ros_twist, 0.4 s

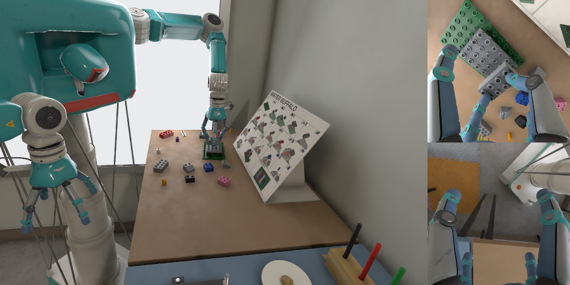R 272 -200 111, 0 1 -100, 0 100 1, 126, tips 0 -73 123, 72 0 123, 0 72 123, -72 0 123. L 335 377 94, 0 0 -100, 88 48 0, 36, tips 0 23 125, 75 0 122, 0 -27 126, -76 0 122. Base. Camera 738 -415 478, -41 81 -42, 88 48 6

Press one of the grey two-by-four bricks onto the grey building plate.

right_twist: {linear: {x: 0.000, y: 0.000, z: 0.000}, angular: {x: 0.00, y: 0.00, z: 0.00}}
right_gripper: {position: 0.126}
right_thumb: {thumb_x: 0.000, thumb_y: 0.000, thumb_z: 0.000}
right_index: {index_x: 0.000, index_y: 0.000, index_z: 0.000}
right_middle: {middle_x: 0.000, middle_y: 0.000, middle_z: 0.000}
right_ring: {ring_x: 0.000, ring_y: 0.000, ring_z: 0.000}
left_twist: {linear: {x: -0.001, y: 0.000, z: -0.036}, angular: {x: 0.00, y: 0.00, z: 0.00}}
left_gripper: {position: 0.022}
left_thumb: {thumb_x: 0.000, thumb_y: 0.000, thumb_z: 0.000}
left_index: {index_x: 0.000, index_y: 0.000, index_z: 0.000}
left_middle: {middle_x: 0.000, middle_y: 0.000, middle_z: 0.000}
left_ring: {ring_x: 0.000, ring_y: 0.000, ring_z: 0.000}
cmd_vel: {linear: {x: 0.000, y: 0.000}, angular: {z: 0.000}}
